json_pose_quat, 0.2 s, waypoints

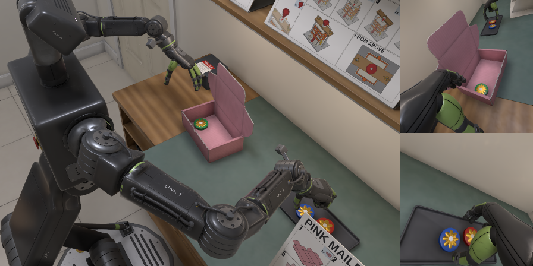R 565 -419 870, 0 0 -100, 95 -31 0, 70, tips 15 4 124, 24 89 126, 6 89 125, -10 40 66, -21 39 60. L 457 176 954, -18 -17 -97, -69 72 0, 96, tips 15 11 123, 21 -104 124, 4 -105 126, -13 -106 122, -28 -104 103. Base. Camera -70 -857 1893, 35 60 -72, 86 -51 -1
{"right": {"position": [0.565, -0.419, 0.870], "rotation": [0.000, -0.810, -0.587, -0.002], "gripper": 0.070, "thumb": [0.015, 0.004, 0.124], "index": [0.024, 0.089, 0.126], "middle": [0.006, 0.089, 0.125], "ring": [-0.010, 0.040, 0.066], "little": [-0.021, 0.039, 0.060]}, "left": {"position": [0.457, 0.176, 0.954], "rotation": [0.118, 0.368, -0.921, 0.046], "gripper": 0.096, "thumb": [0.015, 0.011, 0.123], "index": [0.021, -0.104, 0.124], "middle": [0.004, -0.105, 0.126], "ring": [-0.013, -0.106, 0.122], "little": [-0.028, -0.104, 0.103]}, "base": [0.000, 0.000, 0.000]}

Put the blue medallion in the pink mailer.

{"right": {"position": [0.564, -0.413, 0.831], "rotation": [0.001, -0.810, -0.587, -0.001], "gripper": 0.061, "thumb": [0.015, 0.009, 0.124], "index": [0.024, 0.087, 0.126], "middle": [0.006, 0.086, 0.125], "ring": [-0.010, 0.040, 0.065], "little": [-0.021, 0.039, 0.059]}, "left": {"index": [0.021, -0.105, 0.124]}}
